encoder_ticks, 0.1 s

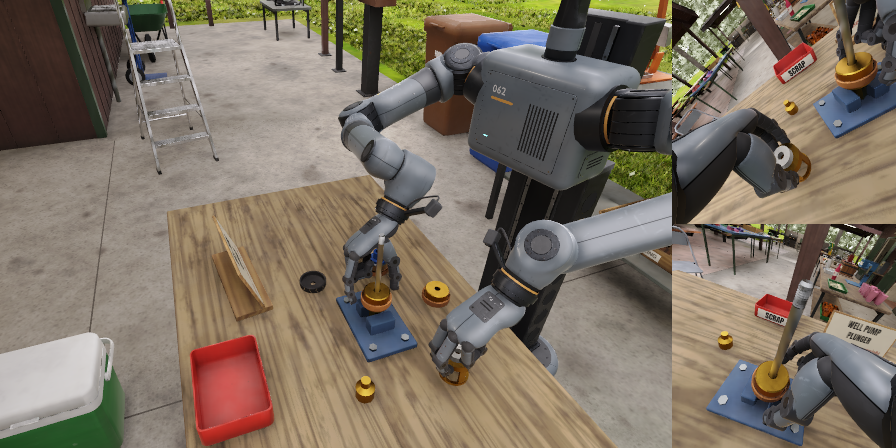R joints 60 29 -52 93 -146 81 -92, 581 82 76, 5 34 -94, 96 -28 -5, 47, tips 16 3 124, 27 89 125, 6 44 74, -13 41 66. L joints 97 91 -123 127 42 -36 78, 548 270 65, -1 0 -100, -100 8 1, 38, tips 16 -20 123, 26 -75 125, 6 -74 124, -14 -42 56. Torso joints 601. Base. Camera 947 519 625, -45 -68 -58, -84 54 1
2735,2379,1454,3106,390,2964,1005,47,16,3,124,27,89,125,6,44,74,-13,41,66,3155,3087,649,3494,2526,1640,2932,38,16,-20,123,26,-75,125,6,-74,124,-14,-42,56,601,0,0,2048

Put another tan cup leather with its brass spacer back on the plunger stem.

2698,2462,1473,3186,418,2960,991,47,16,3,124,28,89,125,6,44,74,-13,41,66,3154,3088,650,3495,2524,1639,2933,23,19,-45,116,27,-63,123,5,-60,120,-14,-42,56,602,0,0,2048
